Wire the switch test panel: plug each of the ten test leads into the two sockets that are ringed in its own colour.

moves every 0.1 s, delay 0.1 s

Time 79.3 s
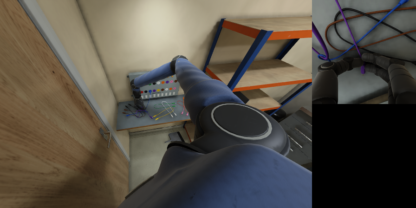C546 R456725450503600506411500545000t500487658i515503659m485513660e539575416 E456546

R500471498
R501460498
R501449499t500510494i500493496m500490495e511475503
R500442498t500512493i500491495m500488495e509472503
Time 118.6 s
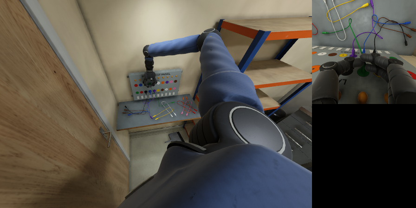C546 R484662478498600508402500481000t500489659i515500657m485514661e572542416 E456546

R498498505t500506494i500504499m500492495
R499499502t500492500i500515502m500503499
R500498500t500488500i500515502m500508500
R500497499t500486501i500517504m500509501
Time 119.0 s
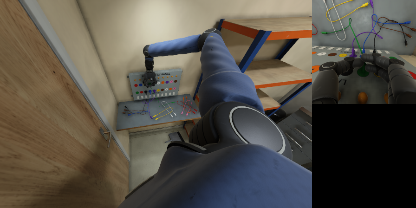C546 R484662477498600509402499481000t500488658i515503657m485514659e573541414 E456546

R501495497t500487502i500514503m500508501
R502489488t500495500i500509501m500503500
R506481480t500501500i500504501
R516477472i500501500m500499500
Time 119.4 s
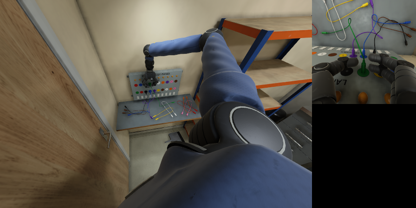C546 R485661474498600509402499481025t500474659i515521660m485523660e576541412 E456546

R530480466t500502500
R542487464499497499500
R549494465499491499500e552505478
R547498470499478500500e550507476
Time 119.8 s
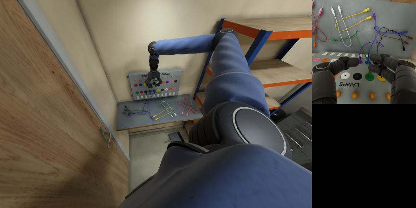C546 R497653461498600509402500480023t500477659i515522660m485522660e594541407 E456546

R543499473498465501500e549511474
R537501476498459501500e541513476
R532503479498458501500e532511479
R528507481498457500500
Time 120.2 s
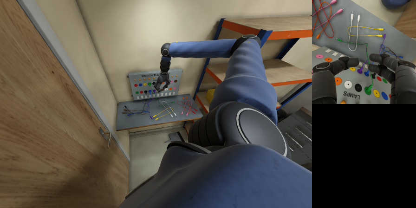C546 R515653450493600506421498438023t500477659i515522660m485522660e615545396 E456546

R524512483498457500500
R521517484498457500500
R517520487499457501500
R514523489499456500500
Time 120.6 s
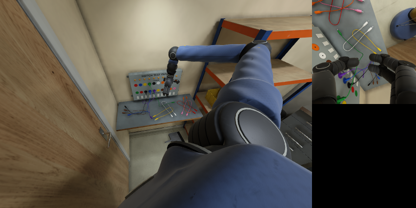C546 R527660442492600497483496402023t500477659i515522660m485522660e625549389 E456546

R511526490499454500500
R508527491499454499500e488499509
R508528490499453499500e486498510
R507528491499454499500e484499511
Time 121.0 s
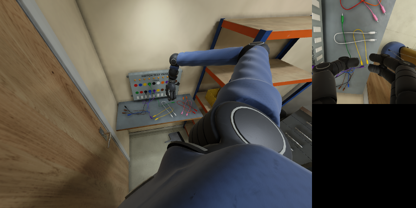C546 R532672439496600491542494410023t500477659i515522660m485522660e622550391 E456546

R509529491500454499500e486501510
R508530490500454499500
R509532488500453499500
R509534489501454499500
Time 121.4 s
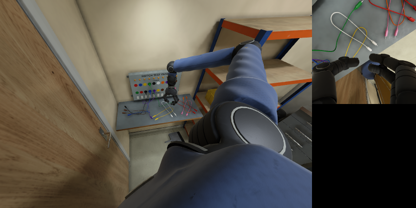C546 R536685435505599490591491459023t500477659i515522660m485522660e616550395 E456546

R510538488501454499500e487505509
R509540489501459499500e486506508
R507539491501469500500e486508508
R506536492501480500500e489510506
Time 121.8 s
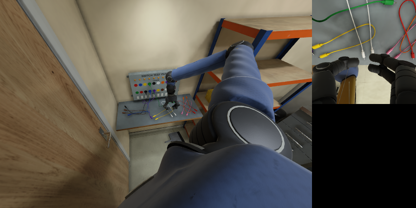C546 R540702431512599496596489525023t500477659i515522660m485522660e610552399 E456546

R503528495501491500500e492513504
R502519497e495514502
R501509498e499509500
R500502499e501507499
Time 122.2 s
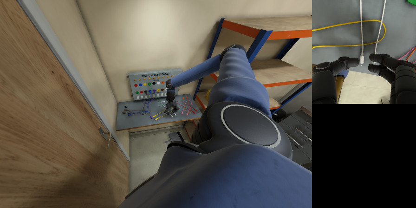C546 R542716429513599499590488543023t500477659i515522660m485522660e606557401 E456546

Re502503499
hold
hold
hold
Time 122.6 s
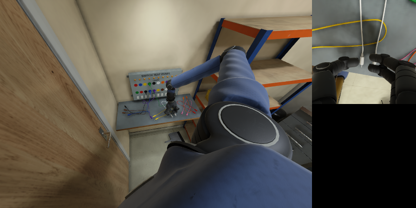C546 R542716430513599499590489542023t500477659i515522660m485522660e606558401 E456546

R498508500
R496517501e491513504
R497517500500499500500
R500513499t500504500i500495500m500496500
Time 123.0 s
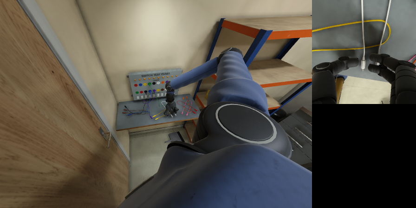C546 R541723430513599499590489543023t500477659i515522660m485522660e603562402 E456546

R499507498t500505500m500495500
R500502498i500495500m500495500
Rt500503501i500495500m500495500
Rt500502501i500495500m500495500
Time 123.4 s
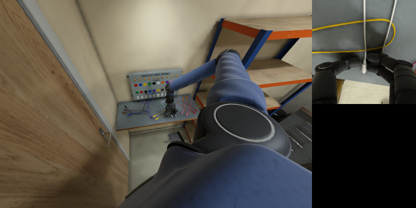C546 R540725430513599499590489543013t500481658i515517660m485517660e603562402 E456546

Rt500502501i500495500m500495500
Rt500503501i500495500m500495500
Rt500499501i500495500m500499500
Rt500498500i500495500m500501500
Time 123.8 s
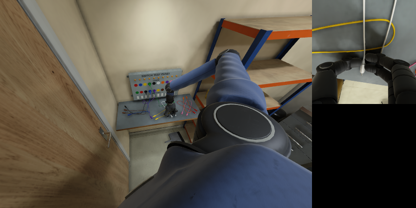C546 R540725430513599499590489543005t500484659i515511661m485513661e603562403 E456546

Rt500503498i500497498m500497498
Rt500503499
R501500498m500496499
hold
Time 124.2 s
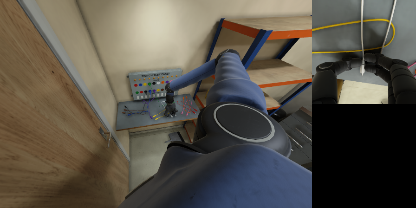C546 R540725430513599499590489543004t500484658i515509659m485512660e602562403 E456546

hold
Rt500503499m500496499
hold
R501493498t500504498i500498499m500495498
R501484498
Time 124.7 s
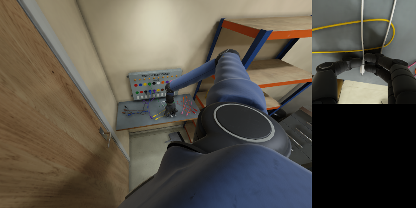C546 R541724430513599499589488543003t500484658i515509659m485512660e603562402 E456546

R501470498500504501500t500506498i500497499m500494498
R501458496500509501500t500506497
R502451494500522500500t500507497i500496499
R503449493500536500500t500507496i500496498m500493497
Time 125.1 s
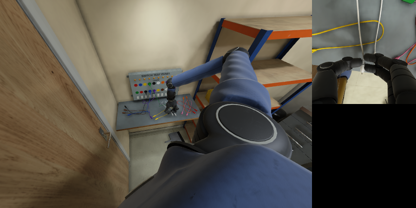C546 R541711429512599498594490533002t500485659i515508659m485512660e610559398 E456546

R504451492499544501500t500508496i500496498m500492497
R504456492499546501500t500509495i500495497m500491496
R505460492500546501500
R504463492500546500500t500510494i500495497
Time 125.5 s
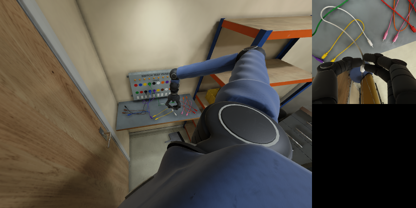C546 R543689426505600492592493461001t500485659i515506659m485511661e625554388 E456546

R504464494500546500500i500495497m500490495
R503465496500546500500t500511494i500494497
R502467500501545500500t500511493m500489495
R500469506501545500500
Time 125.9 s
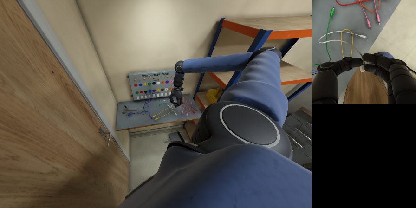C546 R544676425499600492553494415001t500485659i515505658m485511661e633553382 E456546

R497473514501545500500t500513492i500494496m500488494
R494478522501546500500
R493487527501545499500
R492494530501546499500t500514491i500493496m500487493
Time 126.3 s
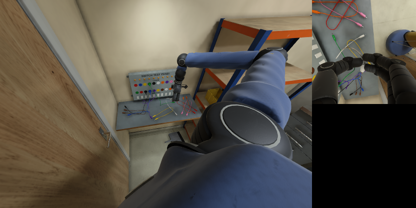C546 R542665433494600496487496401000t500486659i515505658m485511661e636552379 E456546

R491500532501545499500
R492505533501545498500
R491510534501545498500t500515490i500492495m500485492
R490515536502544498500
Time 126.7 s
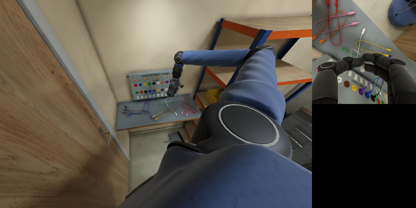C546 R538668450496600501421497439000t500486660i515504658m485511661e626553387 E456546

R490521539501540498500t500516489i500491495
R489525541501532498500
R491526537501519499500t500517489m500484492
R494524529e469493520
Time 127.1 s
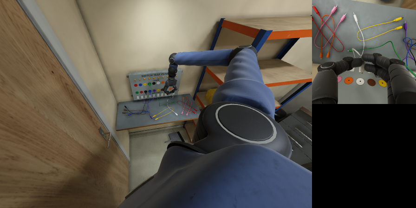C546 R534679467499600502402500482000t500486660i515503658m485511661e612556397 E456546

R497519520502501500500t500518488i500490494m500483491e475489515
R498515517e477493514
R499508509t500519487i500489493m500481490e486501508
R500503502
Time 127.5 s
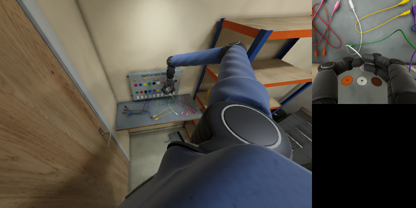C546 R533686475499600503401500483000t500486660i515503659m485511661e605553401 E456546

hold
Rt500517489i500492495m500483492
Rt500514491i500494496m500486493
Rt500512492i500496497m500488494
